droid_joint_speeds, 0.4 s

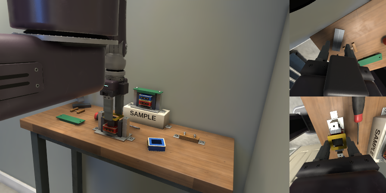R joints -23 45 26 97 -1 12 114, 395 -45 79, 0 -1 -100, 100 0 0, 53. L joints 9 60 23 67 12 24 -57, 546 249 50, 11 -7 -99, -61 -79 -2, 50. Torso joints 845. Base. Camera -141 -394 323, 88 39 -27, 42 -90 7

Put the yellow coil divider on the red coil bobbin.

[-0.01, 0.13, 0.03, -0.10, -0.01, -0.06, 0.01, 0.48, 0.00, 0.00, 0.00, 0.00, 0.00, 0.00, 0.00, 0.47, 0.000, 0.000, 0.000, 0.000]
